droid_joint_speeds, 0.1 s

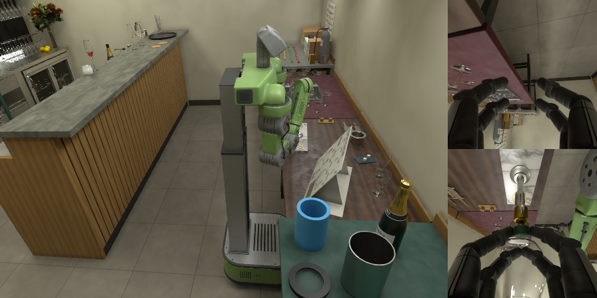R joints -66 -3 71 75 58 -120 -65, 238 330 305, 2 74 -67, -100 0 -2, 20, tips 19 -19 146, 18 17 147, -18 5 147, -18 -8 147. L joints 99 -9 48 81 43 -93 -81, 62 756 119, 16 69 -71, -97 23 0, 42, tips 18 29 147, 18 -29 147, -18 -28 146, -18 28 146. Torso joints 624. Base. Camera 53 -1322 1022, -15 83 -53, 99 13 -7

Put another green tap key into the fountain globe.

[0.00, 0.00, 0.00, 0.00, 0.00, 0.00, 0.00, 0.82, 0.000, -0.010, -0.003, 0.000, 0.012, -0.003, 0.000, 0.011, -0.002, 0.000, -0.012, -0.002, 0.00, 0.00, 0.00, 0.00, 0.00, 0.00, 0.00, 0.67, 0.000, 0.000, 0.000, 0.000, 0.000, 0.000, 0.000, 0.000, 0.000, 0.000, 0.000, 0.000, 0.000, 0.000, 0.000, 0.00]
